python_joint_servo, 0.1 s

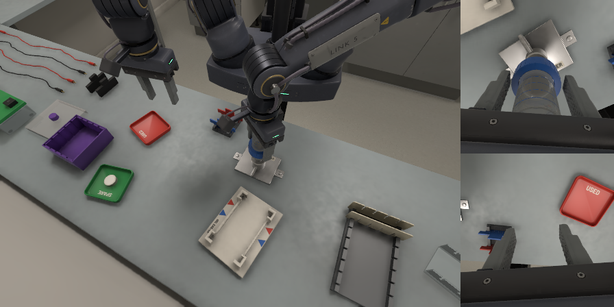R joints -26 17 -23 103 -15 64 13, 427 -220 195, 0 0 -100, -4 -100 0, 54. L joints 0 47 37 96 -49 66 -168, 451 32 103, 0 0 -100, -75 -67 0, 67. Torso joints 528. Base. Camera 771 76 579, -50 -19 -85, -28 96 -6
right.servo_j([-0.454, 0.298, -0.404, 1.791, -0.259, 1.109, 0.224])
right.gripper.move(0.054)
left.servo_j([-0.003, 0.824, 0.651, 1.683, -0.857, 1.150, -2.933])
left.gripper.move(0.067)
torso.move(0.528)
base.move(0.000, 0.000, 0.000)

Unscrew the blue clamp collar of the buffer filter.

left.servo_j([-0.002, 0.823, 0.651, 1.684, -0.856, 1.150, -2.936])
left.gripper.move(0.027)
